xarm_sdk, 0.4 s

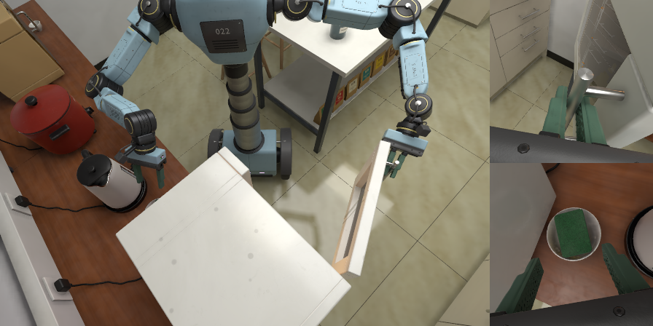R 563 -233 198, 52 -12 -84, -22 -97 0, 70. L 520 517 186, 81 -37 -46, -42 -91 0, 12. Camera 880 179 969, -44 -12 -89, -6 99 -11
right.set_servo_cartesian([562.9, -233.4, 197.6, -179.7, -32.3, -13.0])
right.set_gripper_position(539)
left.set_servo_cartesian([520.5, 517.3, 186.1, -180.0, -62.4, -24.5])
left.set_gripper_position(91)

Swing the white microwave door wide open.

right.set_servo_cartesian([562.8, -233.6, 197.6, -179.7, -32.4, -13.0])
left.set_servo_cartesian([520.8, 517.5, 186.1, -180.0, -62.4, -23.9])
left.set_gripper_position(200)
